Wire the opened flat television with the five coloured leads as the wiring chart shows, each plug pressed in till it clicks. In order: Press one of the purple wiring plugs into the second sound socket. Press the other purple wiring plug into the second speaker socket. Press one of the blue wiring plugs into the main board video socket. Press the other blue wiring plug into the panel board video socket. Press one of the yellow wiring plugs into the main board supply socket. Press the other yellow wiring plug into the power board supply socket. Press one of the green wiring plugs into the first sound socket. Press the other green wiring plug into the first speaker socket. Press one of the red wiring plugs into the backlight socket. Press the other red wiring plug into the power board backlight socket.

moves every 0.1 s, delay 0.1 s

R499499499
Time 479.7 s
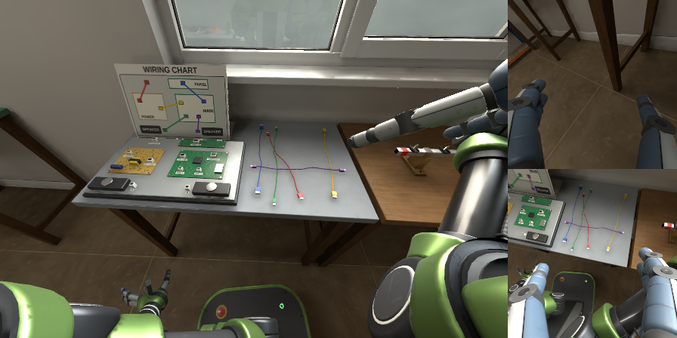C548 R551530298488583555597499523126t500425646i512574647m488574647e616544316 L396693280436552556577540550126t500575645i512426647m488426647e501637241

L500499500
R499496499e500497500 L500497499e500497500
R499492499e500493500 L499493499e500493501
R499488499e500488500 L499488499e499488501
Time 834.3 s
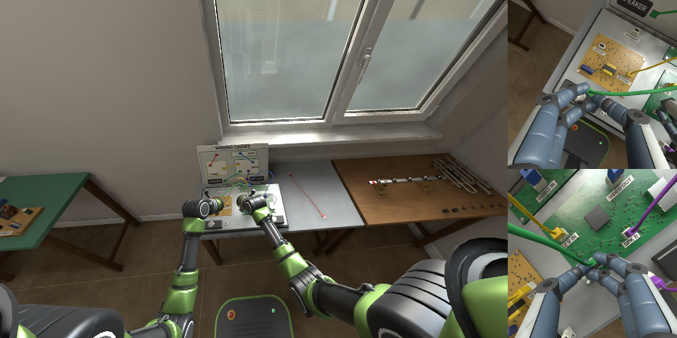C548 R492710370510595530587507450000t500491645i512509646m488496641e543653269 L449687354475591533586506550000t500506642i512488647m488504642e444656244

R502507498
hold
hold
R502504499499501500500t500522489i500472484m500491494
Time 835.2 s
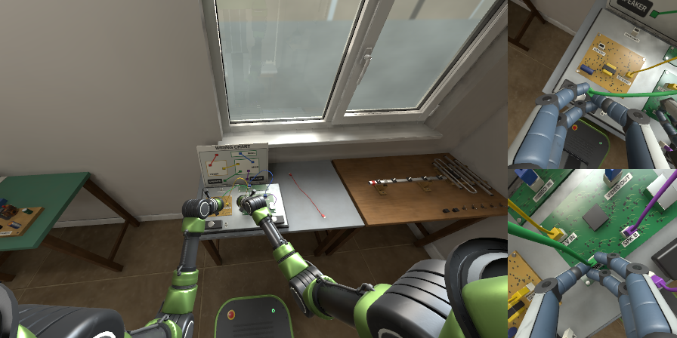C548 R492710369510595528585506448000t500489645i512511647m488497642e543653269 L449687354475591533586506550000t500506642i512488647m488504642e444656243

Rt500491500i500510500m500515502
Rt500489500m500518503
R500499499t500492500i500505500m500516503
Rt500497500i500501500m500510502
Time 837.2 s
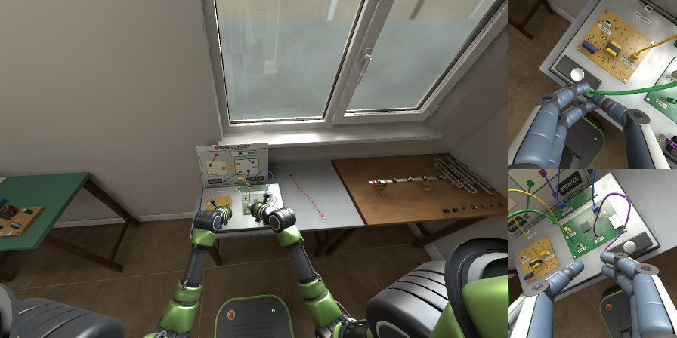C548 R506679350496585552594521474023t500479645i512520646m488520647e557656241 L458693344471591529580506560000t500506642i512488647m488504642e443656235

R509489497511490500500 L520526490500493500500
R506494498 L512519494
R503496499
hold
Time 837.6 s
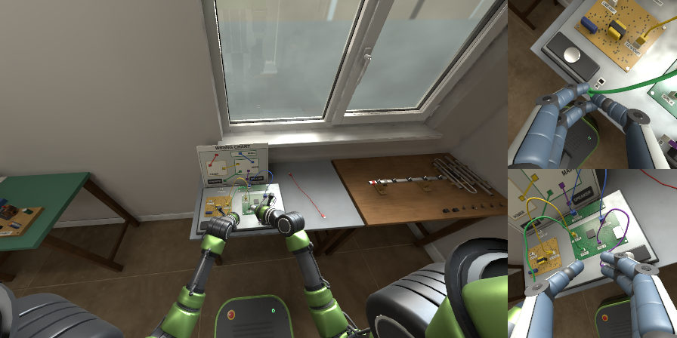C548 R508676350490579560596523486023t500479645i512520646m488520647e558655234 L464701341468591527575506566000t500506642i512488647m488504642e441656233

hold
hold
hold
L500502505500498500500
L499506511499497500500
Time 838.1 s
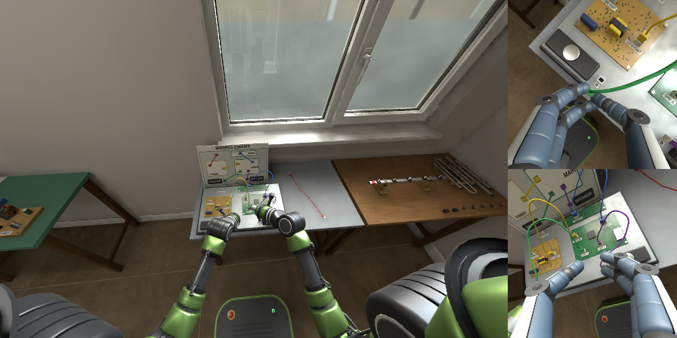C548 R509675350490579561596523487023t500479645i512520646m488520647e559655234 L465702341469591527575506566000t500506642i512488647m488504642e441656233

L499509516498496500500
L498510518498497500500
L498511515
L499511511
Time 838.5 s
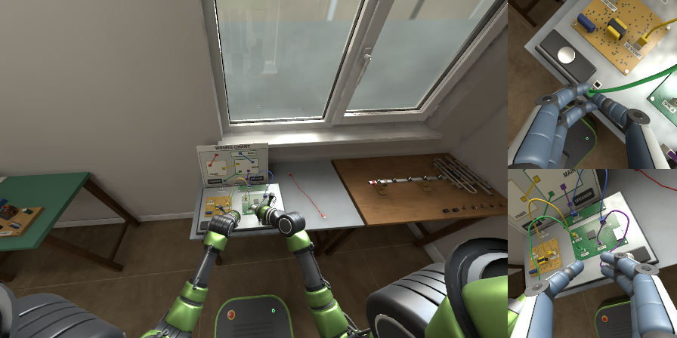C548 R509675350490579561596523487023t500479645i512520646m488520647e559655234 L464705345468592524572507569000t500506642i512488647m488504642e443656238

L500509506500499500500
L502506503
L501504502
L500502502
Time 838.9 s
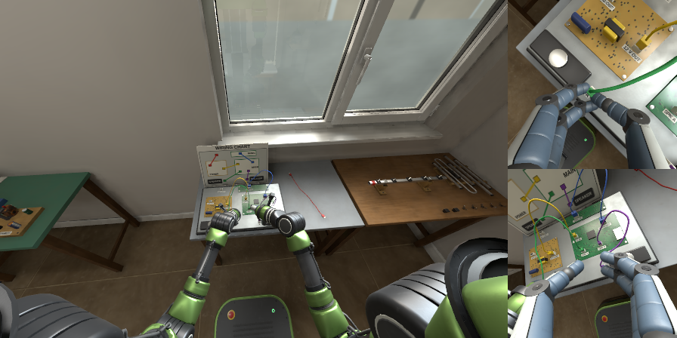C548 R509675350490579561596523487023t500479645i512520646m488520647e559655234 L464707348467592523571508570000t500506642i512488647m488504642e444656240

L498502501
L497501500
L497501498
L497501496
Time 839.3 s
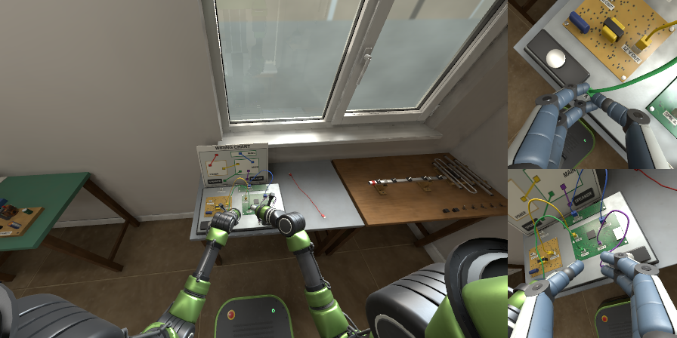C548 R509675350490579561596523487023t500479645i512520646m488520647e559655234 L464708348467592523571508570000t500506642i512488647m488504642e444656240

L499501495
L501501495
L503500496
L504500498
